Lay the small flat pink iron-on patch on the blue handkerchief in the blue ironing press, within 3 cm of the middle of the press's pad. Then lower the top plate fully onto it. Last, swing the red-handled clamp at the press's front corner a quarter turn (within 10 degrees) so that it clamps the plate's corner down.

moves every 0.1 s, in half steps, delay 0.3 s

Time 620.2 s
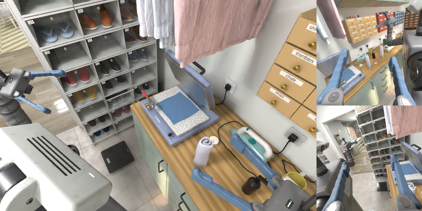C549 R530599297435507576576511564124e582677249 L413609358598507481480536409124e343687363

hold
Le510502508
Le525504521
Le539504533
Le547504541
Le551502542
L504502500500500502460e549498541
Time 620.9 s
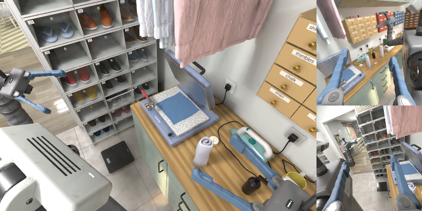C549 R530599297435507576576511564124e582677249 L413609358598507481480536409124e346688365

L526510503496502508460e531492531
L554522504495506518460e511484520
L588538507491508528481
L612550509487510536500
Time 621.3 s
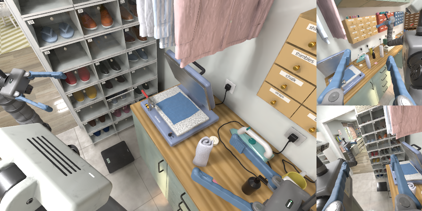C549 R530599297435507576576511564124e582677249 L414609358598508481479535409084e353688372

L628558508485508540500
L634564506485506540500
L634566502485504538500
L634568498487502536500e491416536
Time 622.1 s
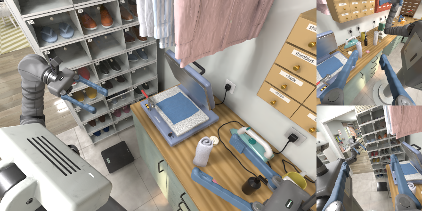C549 R530599297435507576576511564124e582677249 L451626359586541470462510408065e349669380

L627576476491490528500
L625578470493490526500
L621582464493488524500
L619584458495486522500
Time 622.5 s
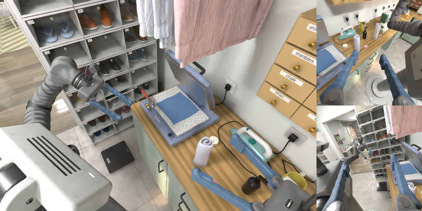C549 R530599297435507576576511564124e582677249 L472638357578553469464497407065e362662390

L613586453495482522500
L608588445497482520500
L604590441497480520500
L602590437499478518500
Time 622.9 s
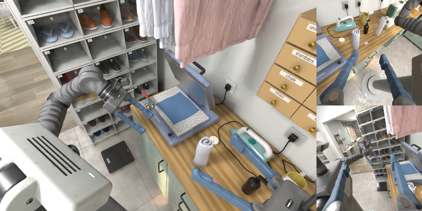C549 R530599297435507576576511564124e582677249 L491652351573563471472489405065e383662397

L602590437498476516500e642518492
L602590437500474514500
L602592439500472512500
L604592443502470512500
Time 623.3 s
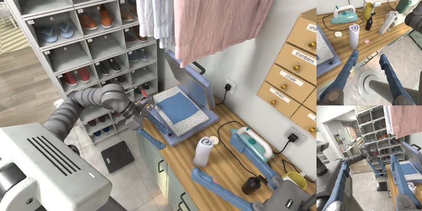C549 R530599297435507576576511564124e582677249 L507666342568570478484485402065e405663398

L606592447504468510500e637498462
L608590449506466510500e635470462
L609590455508464508500e633444458
L611590461508462508500e635428450
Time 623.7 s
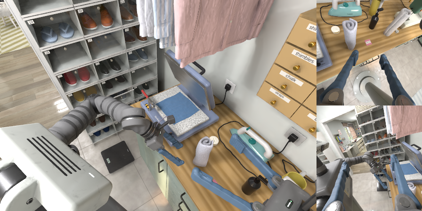C549 R530599297435507576576511564124e582677249 L524681333565575489500485401065e426665393

L613592469510460506500e636422438
L615592474510458506500e636422422
L609598481512458506500e633428406
L604602487512458504500e627438394
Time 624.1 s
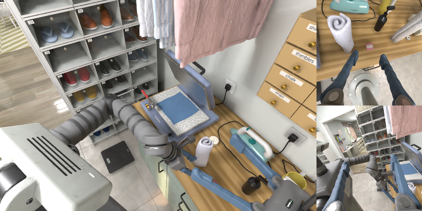C549 R530599297435507576576511564124e582677249 L541695326562579505521490403065e448656386

L586602493512462504500e607456395
L570598498510468502500e585476403
L548584501e556502430
L532570503
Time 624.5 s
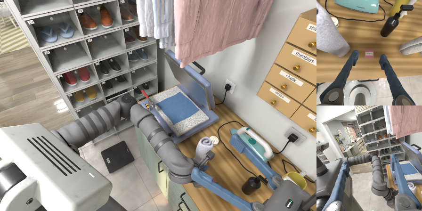C549 R530599297435507576576511564124e582677249 L558712324556580524542498409065e468646371

L518544501500496498500
hold
L504508500
hold
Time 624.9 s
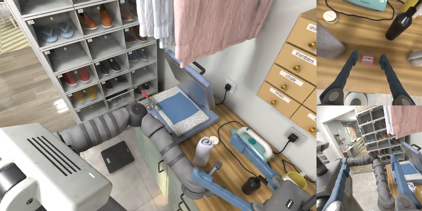C549 R530599297435507576576511564124e582677249 L564724324553579531550500413065e475647362

hold
hold
L504512502
L506526504
L508546506
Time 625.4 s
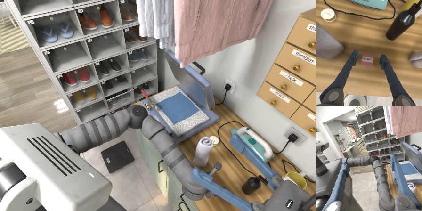C549 R530599297435507576576511564124e582677249 L564725324553579531550500414065e475648362

L510556506
L508556504
L504548502
L502536500
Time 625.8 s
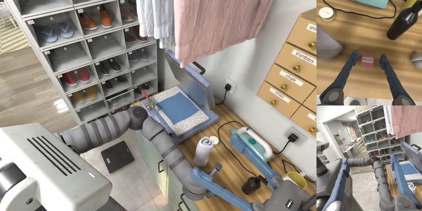C549 R530599297435507576576511564124e582677249 L565729325553579531550500414065e475652361

L500526500
hold
L500516502
hold
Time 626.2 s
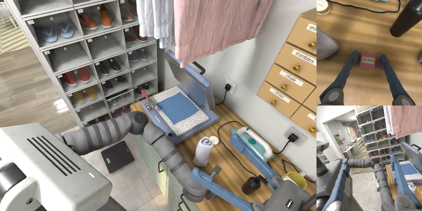C549 R530599297435507576576511564124e582677249 L566736325554579531550500414065e475656359

hold
L500512502
L500508502
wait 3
L500508502500500500490
L500508502500500500490
L500508502500500500490
hold
L500508502500500502490
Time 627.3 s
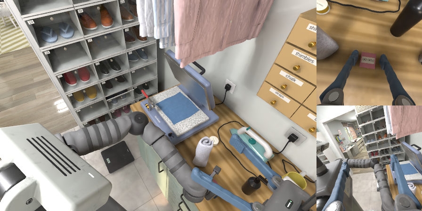C549 R530599297435507576576511564124e582677249 L566736325554579531550500414065e475656359

L500508502500500502490
L500508502500500502493
hold
hold
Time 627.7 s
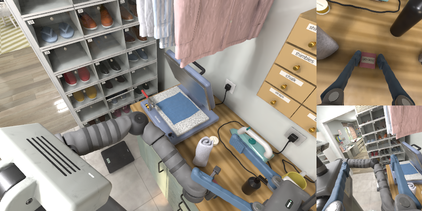C549 R530599297435507576576511564124e582677249 L566736325554579531550500413047e475656359

hold
L498500504500498500497
L496488506
L486470506
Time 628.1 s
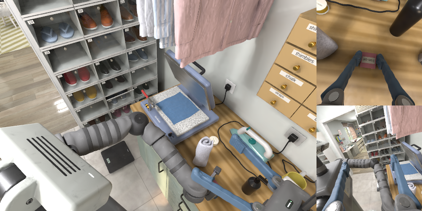C549 R530599297435507576576511564124e582677249 L566736325554579531550500413044e475656359

L472450507
L460444509
L454452509e485448532
L462466509e489454522
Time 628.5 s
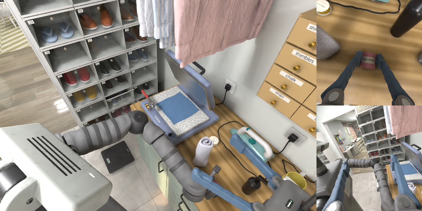C549 R530599297435507576576511564124e582677249 L565732326553579531551500414042e474653361

L476482505
hold
hold
hold
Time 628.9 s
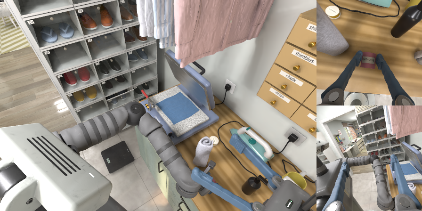C549 R530599297435507576576511564124e582677249 L558726327554578531551500414042e472646366

hold
L480492505500498500500
L456482511500496500500e489460518
L427472522500494500500e475438533
L409468535500494500500e463426543
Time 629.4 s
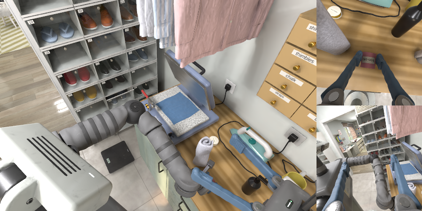C549 R530599297435507576576511564124e582677249 L558726327553579531551500414042e472645366

L396466555500494500500e450416552
L394466575500492500500e434420560
L399468595502492500500
L407472609502490502500
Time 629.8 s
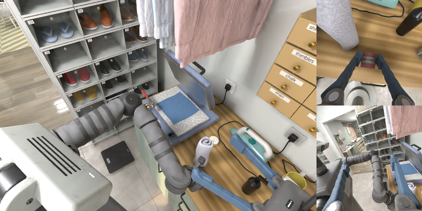C549 R530599297435507576576511564124e582677249 L545721332553578533553500415042e467635372

L424476620502492502500
L440478630500490502500
L456480637500492500500e388480561
L468482641500490500500
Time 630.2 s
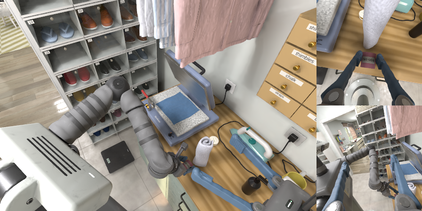C549 R530599297435507576576511564124e582677249 L530716348552578536557500418042e452626384

L480484645502492500500
L488484646502490500500
L494486648502492498500e421498528
L498486646502492498500
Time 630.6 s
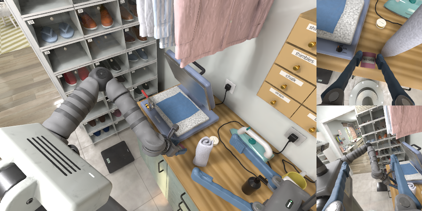C549 R530599297435507576576511564124e582677249 L524713370550578538561500420042e435623393

L502488646502492498500
L506488646502490498500
L508492646500490498500
L508494646500492498500
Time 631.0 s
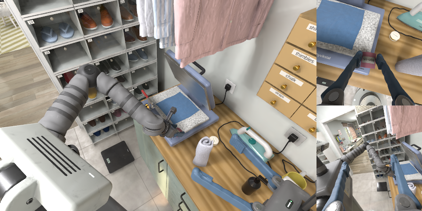C549 R530599297435507576576511564124e582677249 L523711393549577541564500423042e423624397

L510500646502492500500
L508508644502492500500
L510518630
L507526612502496498500
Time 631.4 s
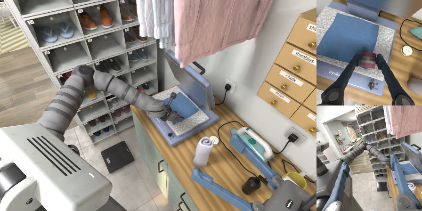C549 R530599297435507576576511564124e582677249 L525710416547577543568500426042e418627399

L504536582
L504538554
L503534530
L502526514
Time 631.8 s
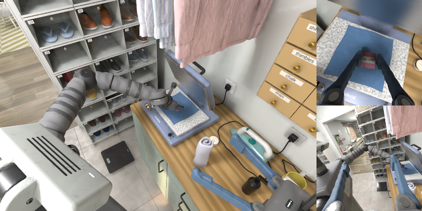C549 R530599297435507576576511564124e582677249 L526713435546577545570500428042e419632399

L500516506
hold
hold
hold
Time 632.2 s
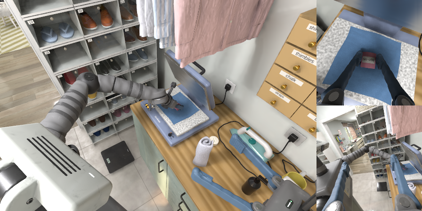C549 R530599297435507576576511564124e582677249 L526718439546577545570500428042e420636399

hold
L500500500500500500519
hold
hold
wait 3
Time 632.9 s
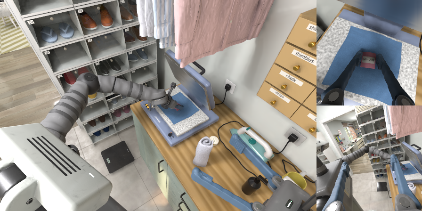C549 R530599297435507576576511564124e582677249 L526718439546576545570500428042e420636399

hold
hold
hold
R509500522492504498460 L498478500
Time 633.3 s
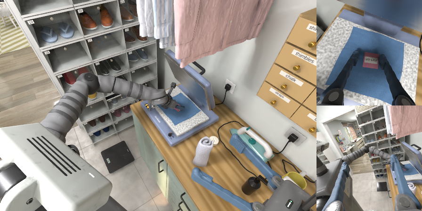C549 R530599297435507576576511564124e582677249 L526718439546576545570500428061e420636399

R517500545482510497460 L494454500500502500500e488466500
R528500575472518497460 L482430505502512500500e466450503
R535500597464524497500 L470422507506524502500
R541504611462530497460e530408485 L458428511510536502500
R544508619460532499460e526406499 L452436513512542504500
R548514623462534501460e518412515 L450442516514546504500
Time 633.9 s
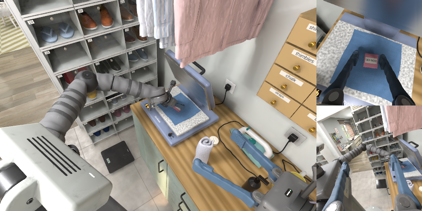C549 R532599305439516578579516559106e586669245 L525711439547576544568501426061e416630400

R548520627462536505460e513420530 L451446518514550502500
R548526631464538507460e507430544 L447450518514550502500
R548530633466540509460e502438556 L445454520514550502500
R548536637468542509462e498448564 L443454520514550502500
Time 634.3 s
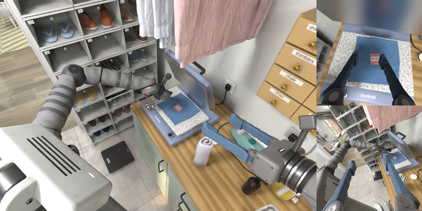C549 R539600323452534581587527541079e589654247 L517701442555574538549508413061e403625400

R548540637472542511500e492458570 L441456520514550502500
R546544637474542513500e488470574 L441458520516550502500
R544548637478542515500 L439460518516552502500
R544552637482542517500 L439464518516552504500
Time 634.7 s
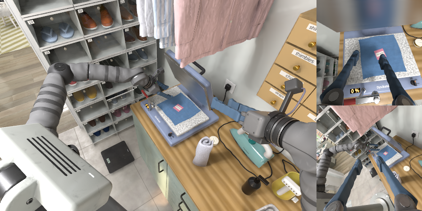C549 R547605344467548582592537516040e589645256 L509694445563572527524515404061e390624400

R540556637486542516500 L437466518514552504500
R538560635493542518500 L435468518514552502500
R538564633497542518500 L435470518514552502500
R536568631501540518500 L431474520516552502500
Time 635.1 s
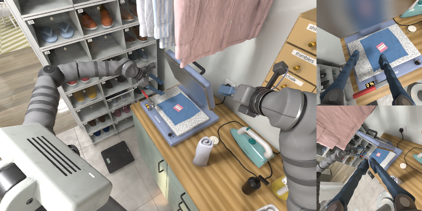C549 R554613366481556581589545490003e587643268 L499687448568572515497523403061e381628399

R532570631505540518500 L431478520516550502500
R530576629509538518500e464546563 L429482520516550502500
R524580627513538518500e468544553 L427488520516550504500
R522588621517536518500e473542539 L429498518514552504500
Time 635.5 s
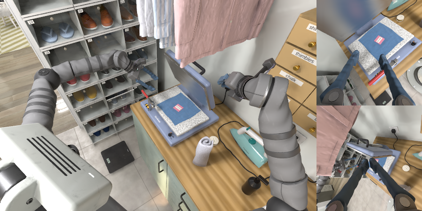C549 R560623387493557582580553470003e582646280 L488683451570572501470531410061e377630398

R516590618520534515500e473544533 L428508516514552504500
R509590606520526513500e475538529 L432522514514550504500
R505584592516518510500e475538529 L436534510516550502500
R500572572 L450546506514546502500
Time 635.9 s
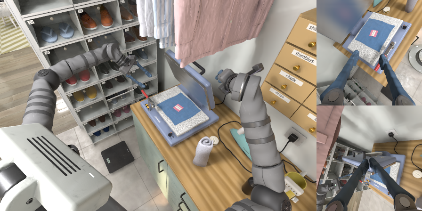C549 R564635407505552585567562459003e577653287 L476681454567573488447537424061e379631398

R500558554506506502500 L464550501512542502500
R497536534 L486554496508528502500
R498520516 L502550492506516502500
L506538492
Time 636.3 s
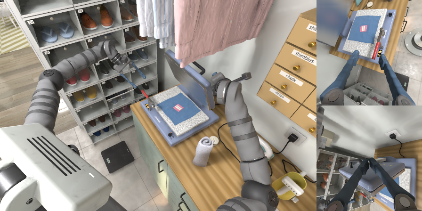C549 R566649421511546588559568457003e573658292 L467686456562575477429542444061e384633400

hold
hold
hold
hold
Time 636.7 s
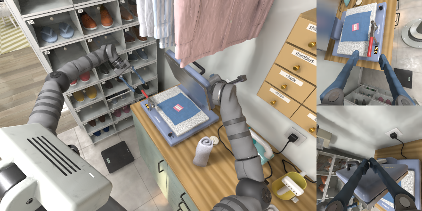C549 R565652424512545589559569457003e572659293 L466694455559576473423543453061e386636400

R488504492498500498500 L500500500500500500485
R474510485498500496500
R455520475494498486500e514484486
R443528468489498478500e518466485
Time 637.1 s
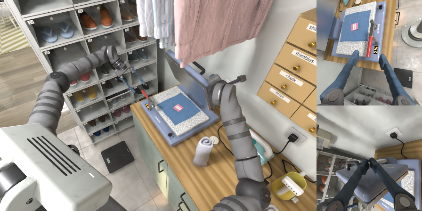C549 R565652424512545589559569457003e572660293 L466694455559577474423543453061e386636400

R425542458483496469500e522438487
R411554453477496463500e518416495 L500500500
R404570451473498461500e508396508
R406582451471498461500e495386522
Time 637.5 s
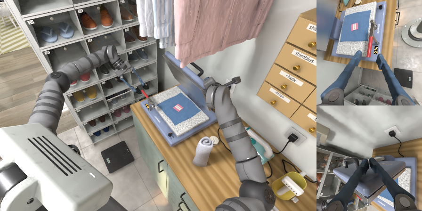C549 R558655419515548587565561455002e574655290 L466694454559577474423543453046e386636400

R413594455469500465500e479384535
R419602458469500467500e461386549
R427612460467502473500e446394560
R435620466465504477500e434410566
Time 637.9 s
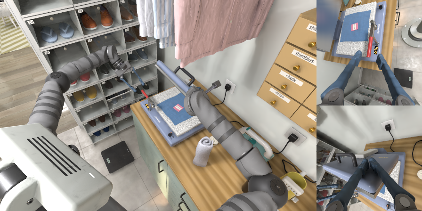C549 R544666412525555580576539449001e575639292 L466694454559577474423543453046e386636400

R447626472465504481500e426432570
R455628475466504485500e424460570
R465622481470504489500e436492562
R476610487474504493500
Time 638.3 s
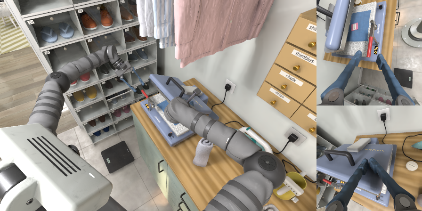C549 R534683407535563569580518443003e566624302 L466694454559577474423543453046e386636400

R484594490478504497500
R490580492482504499500 L500500500
R492566494486502500500
R494556494490502500497
